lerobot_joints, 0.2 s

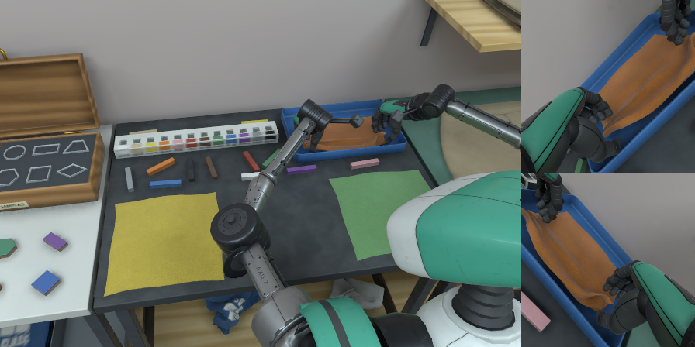R joints 115 41 -90 77 76 -54 25, 740 -166 834, 8 2 -100, 95 29 8, 33, tips 15 23 124, 21 71 125, 4 71 125, -12 72 121, -28 74 109. L joints 101 20 -69 69 54 -68 32, 745 40 828, 7 -1 -100, -96 26 -7, 41, tips 15 -20 124, 21 -75 126, 4 -76 126, -13 -76 122, -27 -78 109. Torso joints 91. Base. Camera -73 355 1593, 68 -14 -72, -20 -98 1
{"right_j1.pos": 114.7, "right_j2.pos": 40.5, "right_j3.pos": -90.4, "right_j4.pos": 77.4, "right_j5.pos": 76.0, "right_j6.pos": -54.3, "right_j7.pos": 25.3, "right_grip.pos": 35, "right_thumb_x.pos": 15.1, "right_thumb_y.pos": 22.6, "right_thumb_z.pos": 124.3, "right_index_x.pos": 21.0, "right_index_y.pos": 71.0, "right_index_z.pos": 125.4, "right_middle_x.pos": 4.1, "right_middle_y.pos": 71.1, "right_middle_z.pos": 125.2, "right_ring_x.pos": -12.3, "right_ring_y.pos": 71.9, "right_ring_z.pos": 121.3, "right_little_x.pos": -28.0, "right_little_y.pos": 74.5, "right_little_z.pos": 109.4, "left_j1.pos": 101.3, "left_j2.pos": 20.0, "left_j3.pos": -69.4, "left_j4.pos": 69.0, "left_j5.pos": 54.1, "left_j6.pos": -67.6, "left_j7.pos": 32.4, "left_grip.pos": 43, "left_thumb_x.pos": 14.9, "left_thumb_y.pos": -19.5, "left_thumb_z.pos": 124.3, "left_index_x.pos": 20.7, "left_index_y.pos": -75.3, "left_index_z.pos": 125.6, "left_middle_x.pos": 4.1, "left_middle_y.pos": -75.5, "left_middle_z.pos": 125.5, "left_ring_x.pos": -12.7, "left_ring_y.pos": -75.8, "left_ring_z.pos": 122.0, "left_little_x.pos": -27.2, "left_little_y.pos": -78.0, "left_little_z.pos": 109.5, "t1.pos": 91.0, "forward.pos": 0.0, "left.pos": 0.0, "turn_left.pos": 0.0}

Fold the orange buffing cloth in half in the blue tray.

{"right_j1.pos": 114.7, "right_j2.pos": 40.5, "right_j3.pos": -90.3, "right_j4.pos": 77.5, "right_j5.pos": 76.0, "right_j6.pos": -54.3, "right_j7.pos": 25.3, "right_grip.pos": 26, "right_thumb_x.pos": 15.2, "right_thumb_y.pos": 27.6, "right_thumb_z.pos": 124.3, "right_index_x.pos": 21.0, "right_index_y.pos": 66.0, "right_index_z.pos": 125.4, "right_middle_x.pos": 4.1, "right_middle_y.pos": 66.1, "right_middle_z.pos": 125.2, "right_ring_x.pos": -12.3, "right_ring_y.pos": 67.9, "right_ring_z.pos": 121.3, "right_little_x.pos": -28.0, "right_little_y.pos": 69.5, "right_little_z.pos": 109.4, "left_j1.pos": 101.2, "left_j2.pos": 20.0, "left_j3.pos": -69.5, "left_j4.pos": 69.1, "left_j5.pos": 53.9, "left_j6.pos": -67.4, "left_j7.pos": 32.5, "left_grip.pos": 33, "left_thumb_x.pos": 14.9, "left_thumb_y.pos": -24.5, "left_thumb_z.pos": 124.3, "left_index_x.pos": 20.7, "left_index_y.pos": -69.3, "left_index_z.pos": 125.6, "left_middle_x.pos": 4.1, "left_middle_y.pos": -70.6, "left_middle_z.pos": 125.5, "left_ring_x.pos": -12.7, "left_ring_y.pos": -69.8, "left_ring_z.pos": 122.0, "left_little_x.pos": -27.2, "left_little_y.pos": -75.0, "left_little_z.pos": 109.5, "t1.pos": 90.9, "forward.pos": 0.0, "left.pos": 0.0, "turn_left.pos": 0.0}
